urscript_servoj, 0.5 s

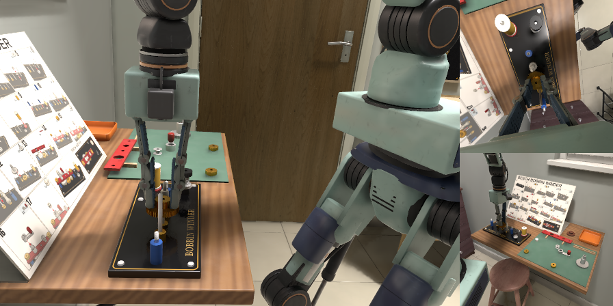R joints 5 37 6 104 -6 39 -62, 519 -1 872, 0 0 -100, -92 40 0, 23. Torso joints 360. Base. Camera 689 492 1137, -46 -81 -35, -88 47 7
servoj([0.0882, 0.6422, 0.1075, 1.8213, -0.0969, 0.6844, -1.0870])
rq_move(213)
set_torso([0.360])
set_base([0.000, 0.000, 0.0000])

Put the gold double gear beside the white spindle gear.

servoj([0.0855, 0.6674, 0.1045, 1.8222, -0.1011, 0.6584, -1.0832])
rq_move(221)
